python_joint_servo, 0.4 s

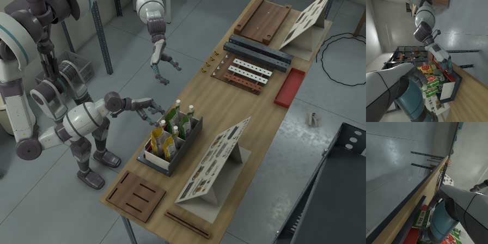R joints 19 24 -50 120 -4 -44 -50, 556 72 40, 91 -7 -40, 3 99 -11, 34, tips 22 20 153, 21 95 155, 9 56 79. L joints 9 70 -15 134 68 -32 -70, 535 233 204, 82 -6 -58, 8 100 0, 89, tips 21 -3 153, 30 -113 154, 6 -113 154. Torso joints 561. Base. Camera 1216 -812 1499, -30 51 -81, 87 50 -1
right.servo_j([0.333, 0.423, -0.872, 2.088, -0.069, -0.775, -0.881])
right.gripper.move(0.034)
right.move_thumb(0.022, 0.020, 0.153)
right.move_index(0.021, 0.095, 0.155)
right.move_middle(0.009, 0.056, 0.079)
left.servo_j([0.160, 1.215, -0.266, 2.339, 1.180, -0.554, -1.214])
left.gripper.move(0.089)
left.move_thumb(0.021, -0.003, 0.153)
left.move_index(0.030, -0.113, 0.154)
left.move_middle(0.006, -0.113, 0.154)
torso.move(0.561)
base.move(0.000, 0.000, 0.000)

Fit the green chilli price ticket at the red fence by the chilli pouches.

right.servo_j([0.466, 0.420, -0.870, 2.073, 0.234, -0.976, -0.860])
right.gripper.move(0.019)
right.move_thumb(0.023, 0.037, 0.150)
right.move_index(0.024, 0.078, 0.152)
right.move_middle(0.009, 0.055, 0.080)
left.servo_j([0.158, 1.216, -0.265, 2.340, 1.180, -0.553, -1.214])
